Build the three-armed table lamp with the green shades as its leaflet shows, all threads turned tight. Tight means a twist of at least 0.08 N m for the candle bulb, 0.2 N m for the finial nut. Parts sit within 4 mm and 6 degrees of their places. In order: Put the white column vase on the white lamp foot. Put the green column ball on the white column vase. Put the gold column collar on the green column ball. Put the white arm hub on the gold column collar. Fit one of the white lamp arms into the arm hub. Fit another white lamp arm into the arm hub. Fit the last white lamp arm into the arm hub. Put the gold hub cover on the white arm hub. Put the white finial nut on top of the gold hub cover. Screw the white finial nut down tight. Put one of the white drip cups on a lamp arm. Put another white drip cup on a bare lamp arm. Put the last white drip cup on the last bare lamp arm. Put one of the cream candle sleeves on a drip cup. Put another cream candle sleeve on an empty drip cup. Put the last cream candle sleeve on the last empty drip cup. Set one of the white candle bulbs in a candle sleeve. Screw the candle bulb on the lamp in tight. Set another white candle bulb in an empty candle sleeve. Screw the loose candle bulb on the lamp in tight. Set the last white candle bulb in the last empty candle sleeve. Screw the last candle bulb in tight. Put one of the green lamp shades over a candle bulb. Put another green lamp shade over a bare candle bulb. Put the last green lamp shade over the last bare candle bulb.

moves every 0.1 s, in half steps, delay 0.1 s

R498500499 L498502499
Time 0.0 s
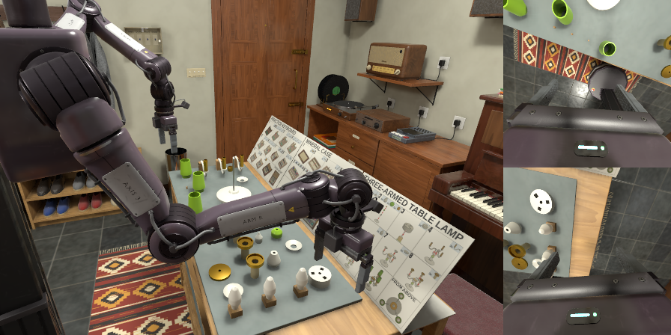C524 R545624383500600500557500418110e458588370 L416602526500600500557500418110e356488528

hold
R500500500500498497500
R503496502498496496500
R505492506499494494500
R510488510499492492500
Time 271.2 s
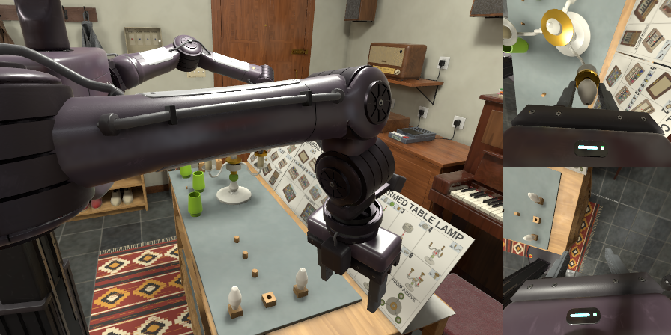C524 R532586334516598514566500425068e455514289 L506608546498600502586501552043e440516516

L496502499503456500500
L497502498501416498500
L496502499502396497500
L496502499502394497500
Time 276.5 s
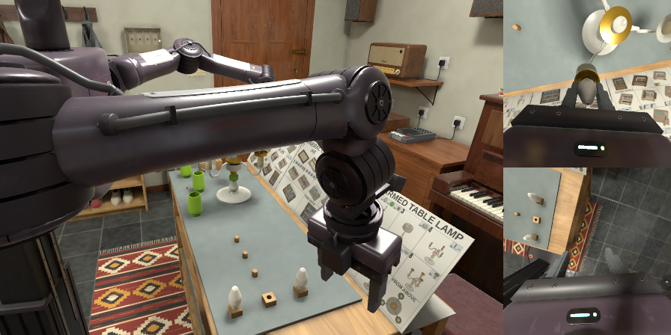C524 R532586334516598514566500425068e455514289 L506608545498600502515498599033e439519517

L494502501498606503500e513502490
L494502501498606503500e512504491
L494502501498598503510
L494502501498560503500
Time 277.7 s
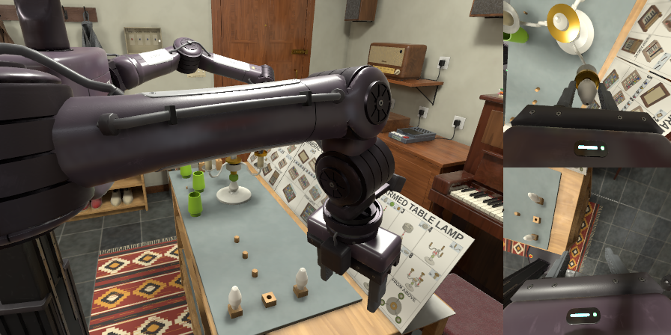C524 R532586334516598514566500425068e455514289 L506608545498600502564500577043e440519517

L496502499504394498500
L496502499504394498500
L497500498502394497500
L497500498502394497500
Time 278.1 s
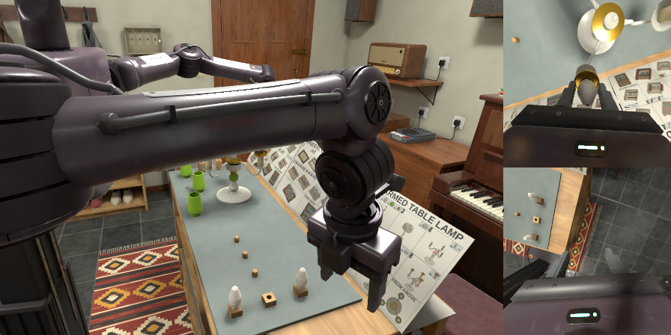C524 R532586334516598514566500425068e455514289 L506608546498600502488497599043e439523518

L497502498502394497500e512510491
L497502498502394497500
L497500498502394497500e508496493
L496500499502394497500
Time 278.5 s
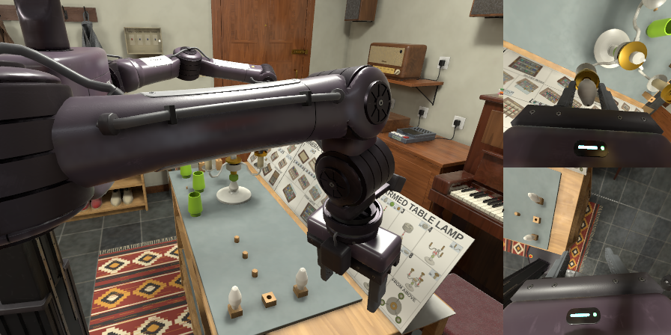C524 R532586334516598514566500425068e455514289 L506609545498600502419497559043e439524518

L497500498502394497500e509500492
L494502498501394498500
L497500498502394497500e514500488
L498500499502394497500e514494488
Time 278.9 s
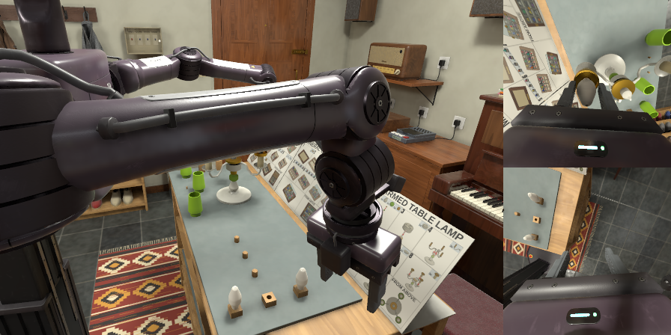C524 R532586334516598514566500425068e455515289 L506608545498600502402498481043e439524518

L497502498502394497500
L497502498502394497500e509504492
L496502499501394498500
L496498499501394498500e512500491
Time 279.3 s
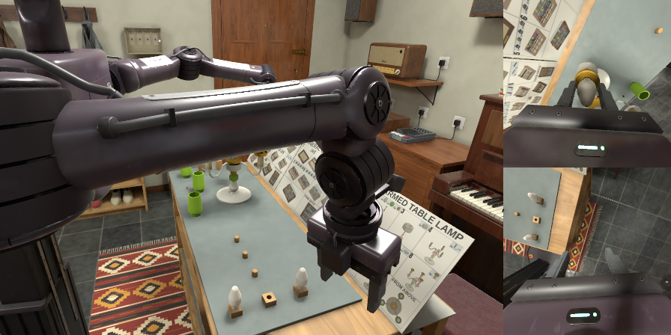C524 R532586334516598514566500425068e455515289 L506609545498600502446501416043e440525518

L496500499502400497500
L496502499501438498500
L496504499500480500500
L497500498
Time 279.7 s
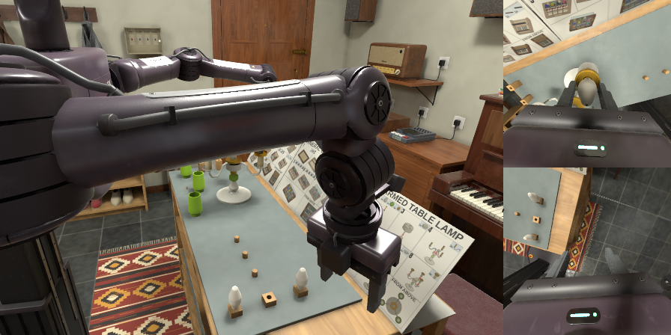C524 R532586334516598514566500425068e455514289 L506609546498600502491502400043e440525518

L497500498500500500460
L497500498500500500460
L494502498500500500460
L494502498500500500464
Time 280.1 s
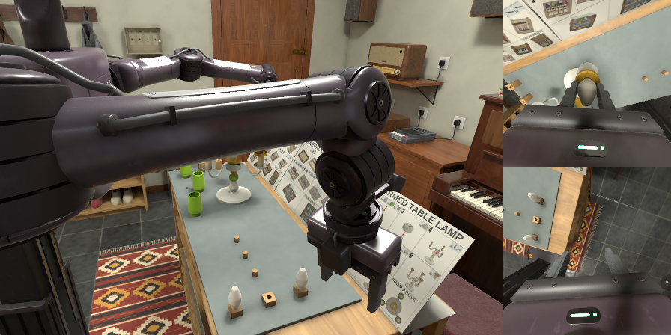C524 R532586334516598514566500425068e455514289 L506608546498600502491502400033e440525518

hold
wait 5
L496504499500508500500
L496504499499546502500
L494504498499586502500
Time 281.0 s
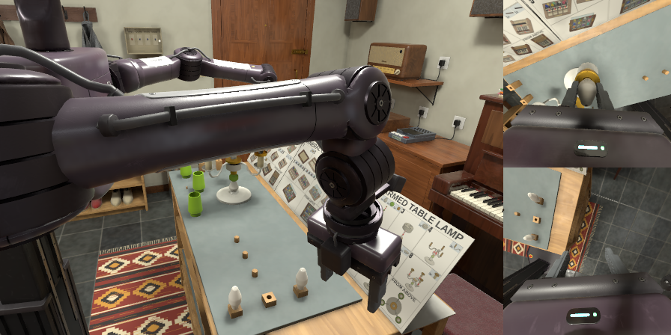C524 R532586334516598514566500425068e455514289 L506608545498600502484502401033e440525518

L494504498498604503500e510486490
L494504498496606505500
L494504498496606505500
L494504498496606505500
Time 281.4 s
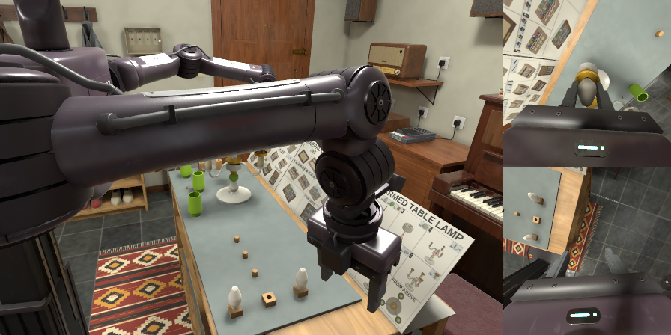C524 R532586334516598514566500425068e456514289 L506609545498600503420500441033e439521518

L494504498496606505500
L493504499496606505500
L493502499498606506500
L493502499498606506500e515500487
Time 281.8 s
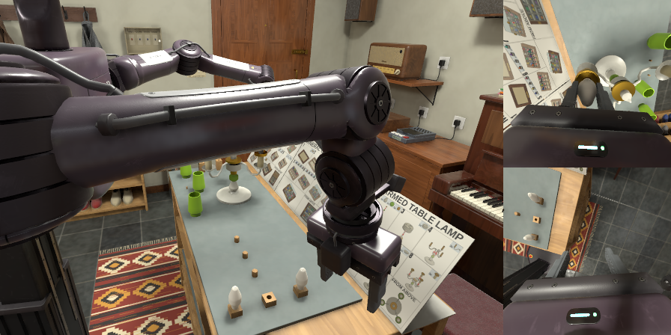C524 R532586334516598514566500425068e456514289 L506609545499600502402499518033e439518517

L493502499498606506500
L493502499501606506500e517506488
L493502499499606504500
L494502501499606504500e513502490
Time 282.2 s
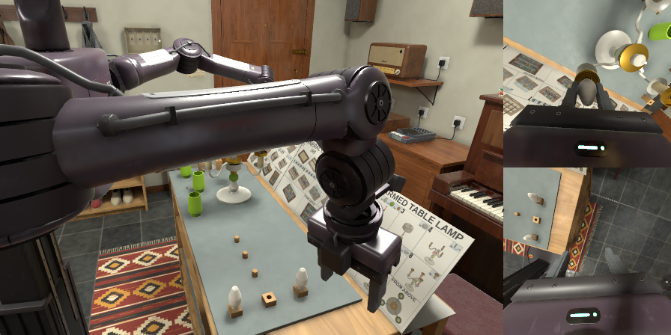C524 R532586334516598514566500425068e455514289 L506609545499600502446498584033e439519517

L494502501499606504500e513504490
L494502501499606504500e513504490
L496502499499606504500
L496502499498606503500e512506491
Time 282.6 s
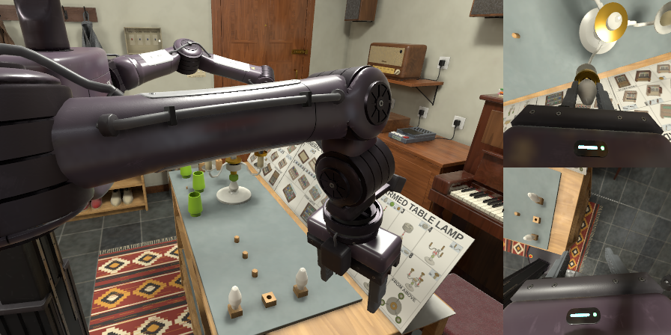C524 R532586334516598514566500425068e455514289 L506609546498600502524498597033e440518517

L496502499498608503500
L496502499498600503510
L496502499498560503500
L494502498498520503500
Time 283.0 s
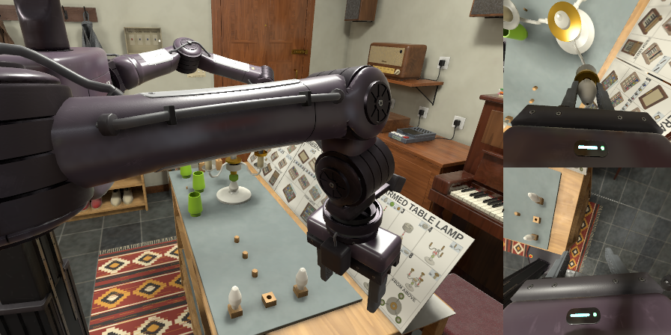C524 R532586334516598514566500425068e455514289 L506609546499600503583499555033e439517517

hold
hold
L496500499
L496500499500492500500
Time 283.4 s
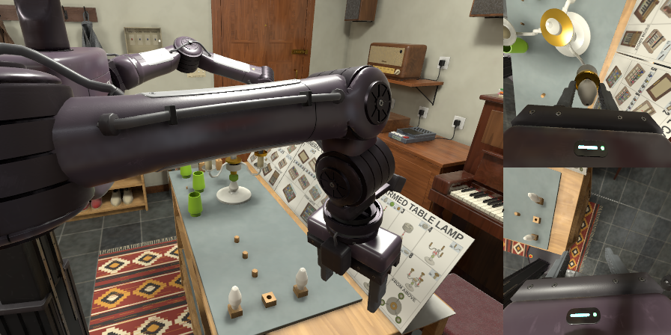C524 R532586334516598514566500425068e456514289 L506609546498600502585501552043e440517516

L497500498501454498500
L495500496501414498500
L494502498501398498500
L496502499502394497500
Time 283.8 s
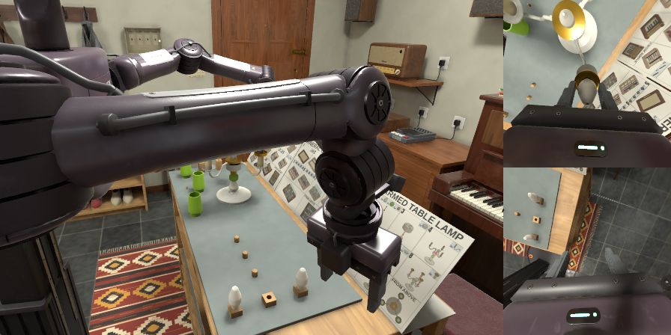C524 R532586334516598514566500425068e455514289 L506609545498600502555500584043e440520517

L496502499502394497500
L496502499502394497500
L497500498504394498500
L495500496503394500500
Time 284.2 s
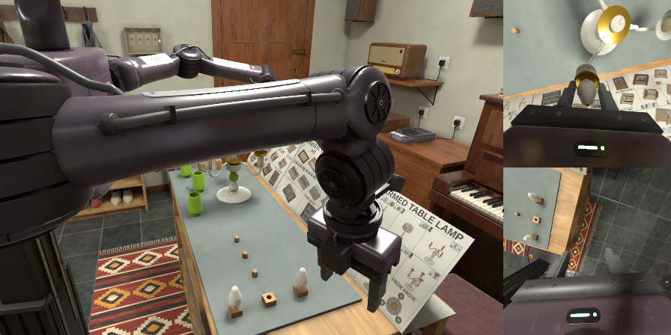C524 R532586334516598514566500425068e455514289 L506609546498600502477497597043e439524518

L497500498502394497500e509502492
L497502498502392497500
L497500498502394497500e512502491
L497500498502394497500e512498491
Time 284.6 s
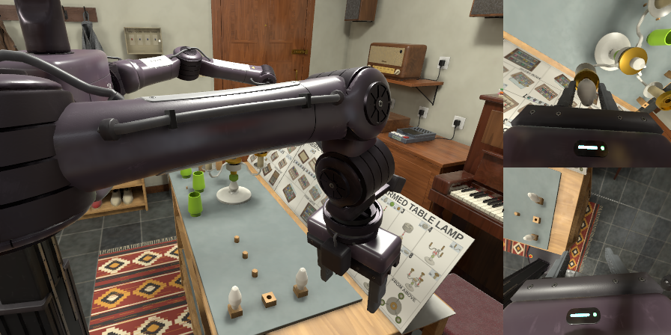C524 R532586334516598514566500425068e455514289 L506609545498600502413497549043e439525518

L496502499502394497500
L496504499502394497500e509502492
L497502498502394497500
L497500498502392497500e510498490
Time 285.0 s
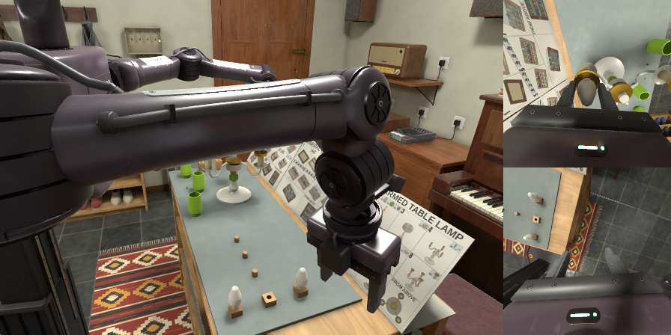C524 R532586334516598514566500425068e456514289 L506609545498600502404499471043e439525518

L496500499501392498500
L498498499502394497500e513500490
Re508496506 L496502499502394497500e511494489
L496502499501402498500
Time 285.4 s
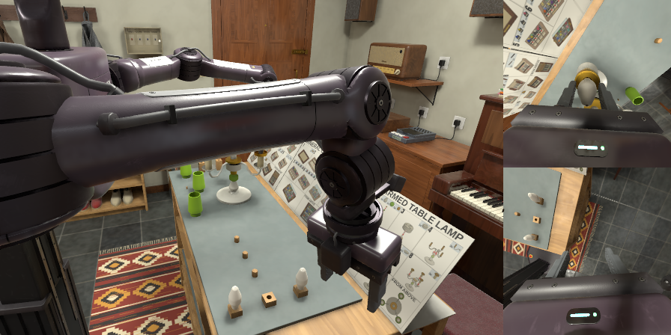C524 R532586334516598514566500425068e456514289 L506609546498600502457501410043e440524518

L496500499501440498500
L497500498501480498500
L495502496500496500500
L496500499500500500460
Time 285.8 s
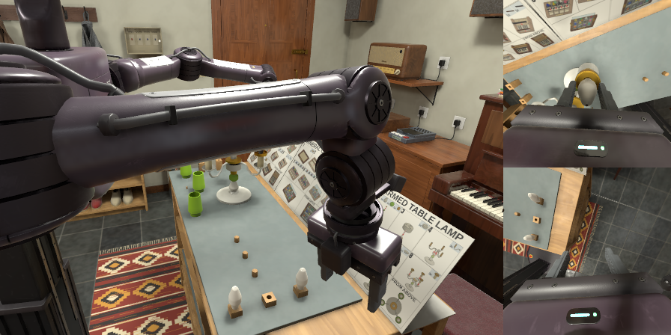C524 R532586334516598514566500425068e455514289 L506609546498600502493502400043e440525518

L496500499500500500460
L496502499500500500460
hold
L497502498500502500460
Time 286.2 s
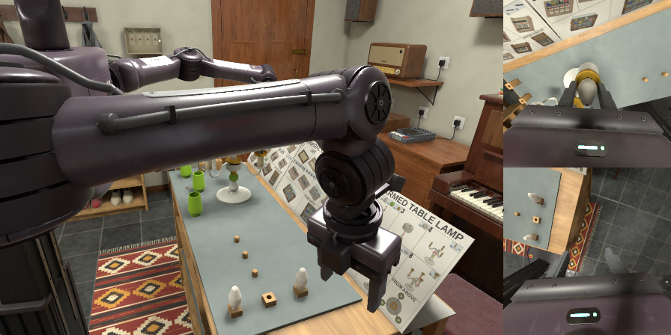C524 R532586334516598514566500425068e456514289 L506609546498600502493502400033e440525518

hold
L497500498500500500500
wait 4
L496502499
L496502499500508500500
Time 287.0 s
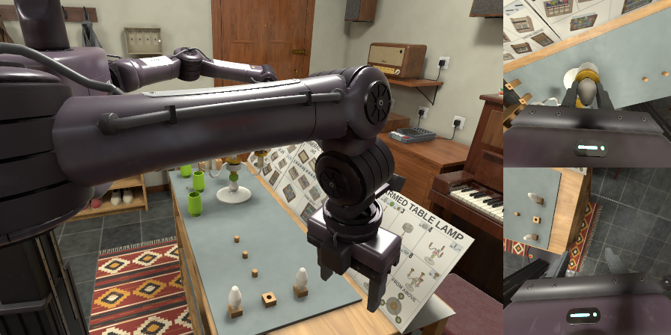C524 R532586334516598514566500425068e456514289 L506609546498600502493502400033e440525518

L497502498499544502500
L495502496499582502500e511488489
L495502496498598503500
L495502496498600503500
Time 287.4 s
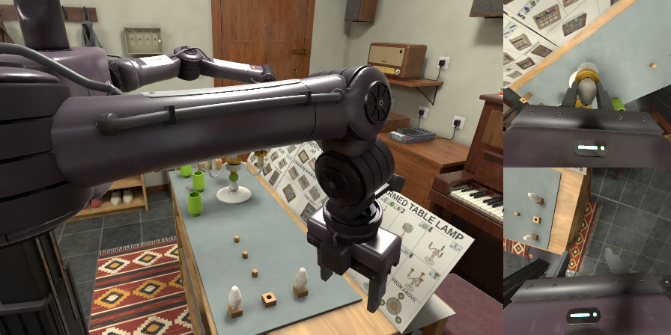C524 R532586334516598514566500425068e456514289 L506609546498600503452502412033e440523518

L495502496498602503500
L495502496496602505500e515482484
L494502498496602505500
L492502497496602505500e515494487
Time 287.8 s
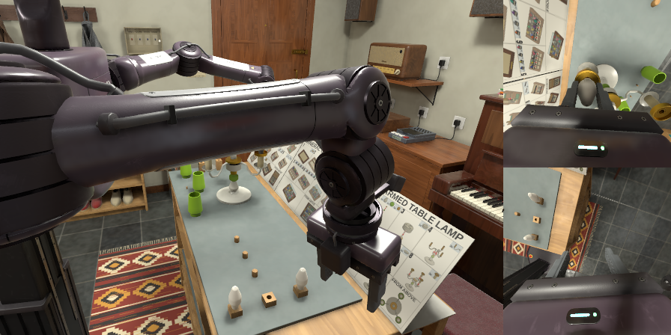C524 R532586334516598514566500425068e456515289 L506609546499600503404500472033e439519517

L492502497498600506500e516506489
L492502497498600506500e517506488
L492502497498602506500e518504486
L494502498499598507500e518508486
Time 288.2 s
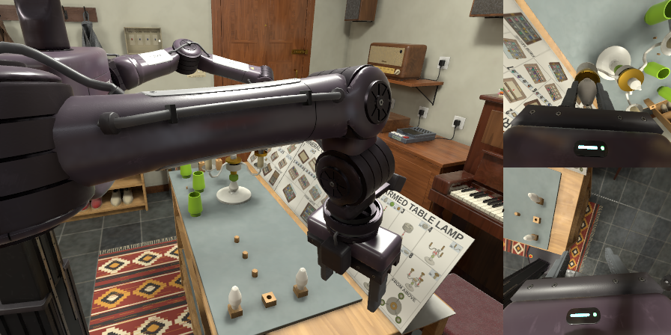C524 R532586334516598514566500425068e456514289 L506609545499600502412499547033e439519518

L494502498501570506500
L493500499500540503500
L493500499500530503500
L493502499502528504500
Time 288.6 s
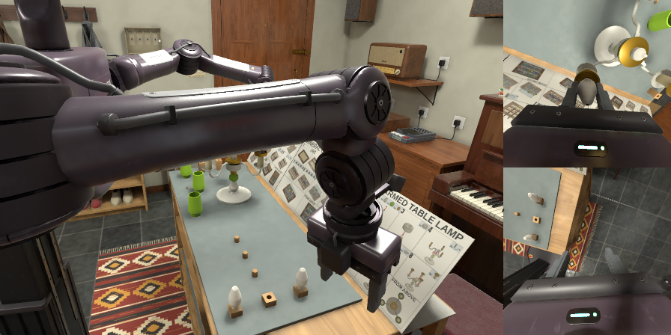C524 R532586334516598514566500425068e455514289 L506609545499600501443498582033e439519517

L494500498500526503500e512508491
L493500499500526503500
L493502499502520501500
L494502501502512501500
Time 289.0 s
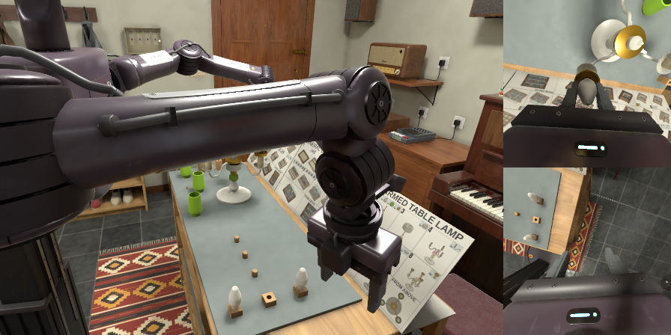C524 R532586334516598514566500425068e455515289 L506609545499600501460498592033e439519518

L494500501502510501500
L494500501502508501500
L494502501502508501500
L494502501502510501500
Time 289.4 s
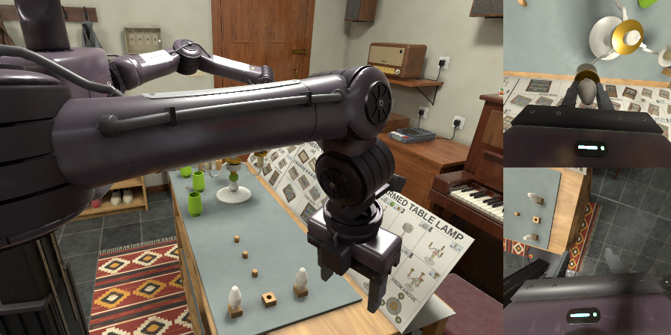C524 R532586334516598514566500425068e455515289 L506609545499600502467498594033e439519517

L494500501502510501500
L494502501502510501500
L494502501500510503500
L494500501502510501500
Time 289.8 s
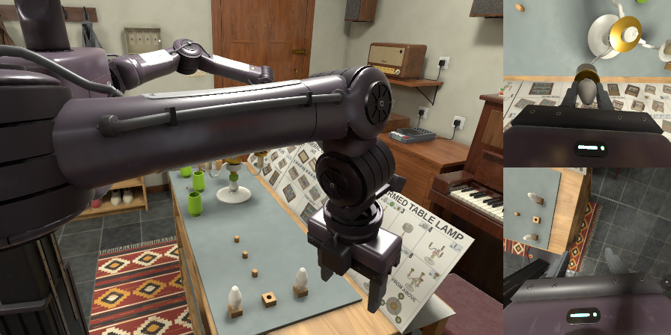C524 R532586334516598514566500425068e455515289 L506609545499600502474498596033e439519517

L494500501502510501500
L494502501502510501500
L494502501502510501500
L494500501502510501500e511508493
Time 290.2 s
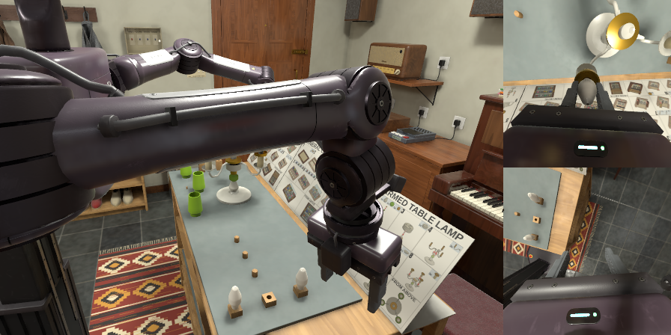C524 R532586334516598514566500425068e455515289 L506609545499600502480498598033e439518517

L494502501502510501500
L496502499500498500500e510494490
Le510494490
hold
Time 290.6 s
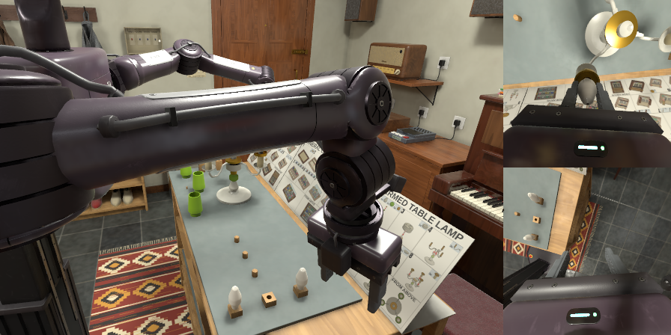C524 R532586334516598514566500425068e455515289 L506609545499600502482498598033e439518517

hold
hold
L496500499500508500500
L496500499500516500513e509510495
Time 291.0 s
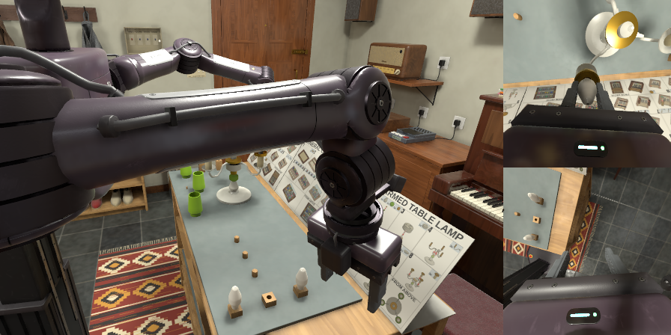C524 R532586334516598514566500425068e455515289 L506609545499600502484498599033e439518517

L496502499500514500500
hold
hold
hold
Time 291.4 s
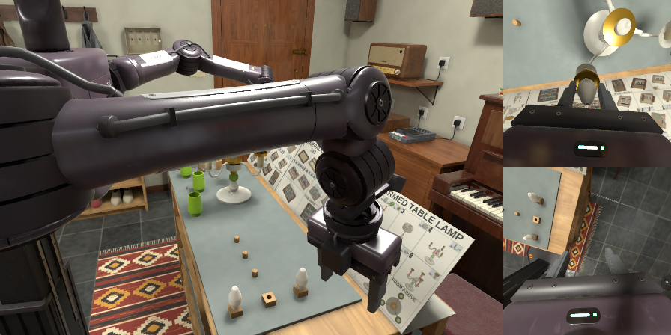C524 R532586334516598514566500425068e455515289 L506609545499600502489498599046e439520518

L498500499
hold
hold
hold
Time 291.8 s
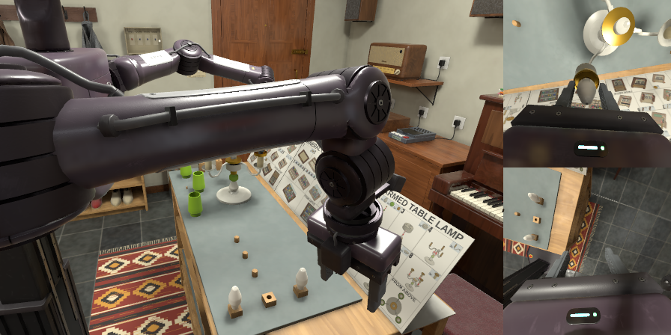C524 R532586334516598514566500425068e456515289 L506609545499600502490498599046e439519517

hold
L496478499
L496456499
L497438498
L496432492500500500508
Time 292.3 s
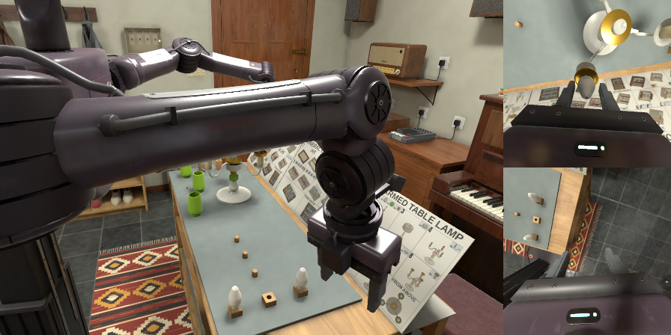C524 R532586334516598514566500425068e455515289 L506603545499600502490498599046e438515517

L495444471
L489464446
L484488419500498500500
L482506402500496500500
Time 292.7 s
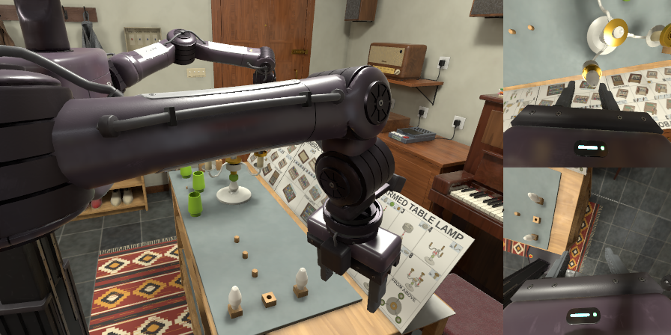C524 R532586334516598514566500425068e455515289 L505592537499600502490498599052e433510519

L481514394499494502500
L481516394497494500500
L481520394498494499500e504498498
L483520395498494499500
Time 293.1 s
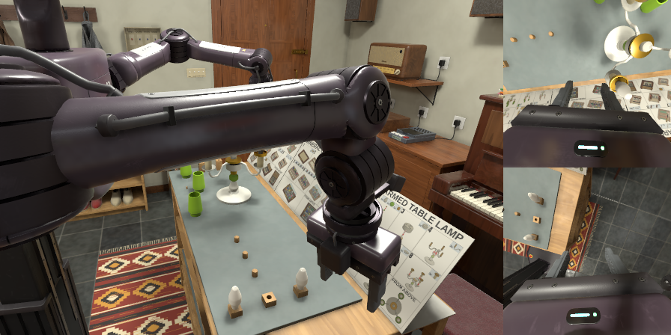C524 R532586334516598514566500425068e456514289 L502595514499600501485498599054e430511521

L483520395
L481524394497496500500
L482524397500494500500e534490473
L482526397500494500500e537486468
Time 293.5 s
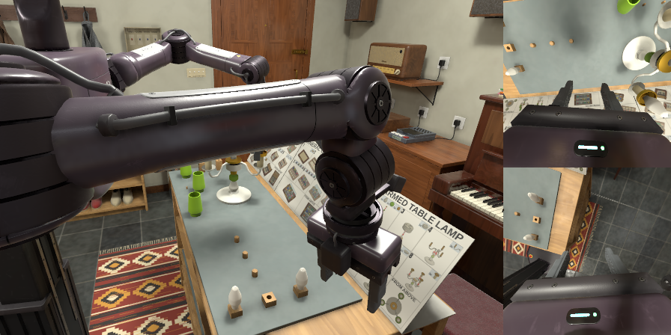C524 R532586334516598514566500425068e456515289 L498599490499600501481499598054e435511518

L483526398498494499500e540496468
L483528398e543502465
L482530400497496500500
L482530400497494500500
